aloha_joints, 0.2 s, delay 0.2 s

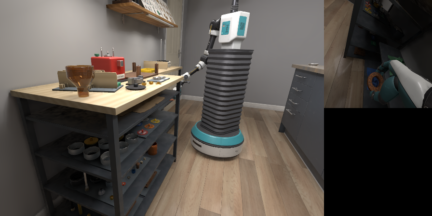R joints 0 11 58 32 -28 -32, 350 -302 557, -7 -1 -100, 98 17 -7, 52, tips 15 14 124, 24 81 125, 6 80 125, -10 42 56, -22 42 51. Torso joints 397. Base. Camera 1348 1159 1025, -46 -83 -32, -88 48 2
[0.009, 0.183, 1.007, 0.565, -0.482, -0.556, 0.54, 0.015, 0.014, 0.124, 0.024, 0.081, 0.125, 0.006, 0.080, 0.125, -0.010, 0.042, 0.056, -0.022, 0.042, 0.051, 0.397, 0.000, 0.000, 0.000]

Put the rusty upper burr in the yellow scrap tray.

[0.027, 0.181, 0.957, 0.596, -0.462, -0.594, 0.39, 0.018, 0.054, 0.112, 0.022, 0.060, 0.121, 0.006, 0.059, 0.119, -0.010, 0.043, 0.056, -0.021, 0.041, 0.052, 0.419, 0.000, 0.000, 0.000]
